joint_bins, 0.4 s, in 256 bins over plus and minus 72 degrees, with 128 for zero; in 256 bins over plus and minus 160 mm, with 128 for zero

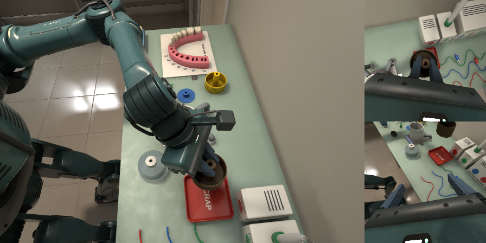R joints -11 43 42 144 -83 90 -39, 315 -258 161, 49 63 -60, 87 -41 28, 110. L joints 98 8 -83 81 -107 79 49, 552 -72 194, 47 -21 -86, -44 -90 -1, 20. Torso joints 363. Base. Camera 490 -208 609, 3 51 -86, 100 -9 -2

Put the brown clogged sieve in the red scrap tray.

128 128 128 128 128 128 128 255 116 122 121 122 120 113 120 0 128 128 128 128
